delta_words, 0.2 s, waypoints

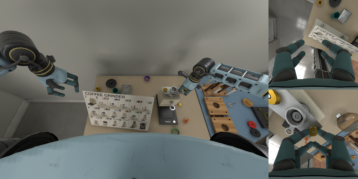R 324 573 294, 4 100 -4, 73 0 69, 17, tips 19 -17 130, 19 17 131, -19 3 127, -19 -6 127. L -297 399 214, 0 100 0, 94 0 35, 44, tips 19 30 131, 19 -30 131, -19 -31 131, -19 30 131. Base. Head 0 62. Camera 1524, 0 88 47, 100 0 0

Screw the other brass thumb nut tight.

R left 11 up 3 near 4 tipnear 5 cw 38 tipright 2 close 15t500528485i500458471m500471478r500529477 L right 0 tipaway 0 open 1t500500500i500500500m500500500r500501500 B500500500 E500500
